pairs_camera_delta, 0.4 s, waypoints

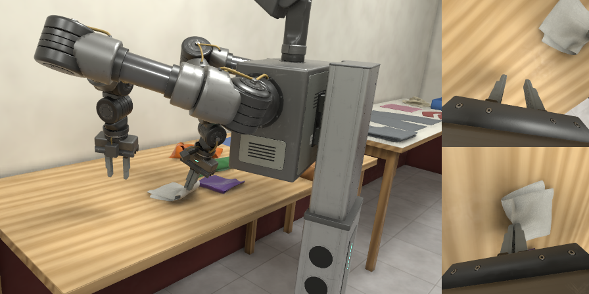R -104 126 1328, -37 83 41, -81 -50 30, 2. L -298 76 1176, -8 88 47, 99 14 -9, 37. Base. Camera 1346, 7 -96 -28

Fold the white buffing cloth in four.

R: position x=+12 y=+20 z=-1 rotation rx=+1.1 ry=-0.5 rz=+2.1 grip=+2 | L: position x=+0 y=+0 z=+0 | base forward=+0 left=+0 turn_left=+0.0
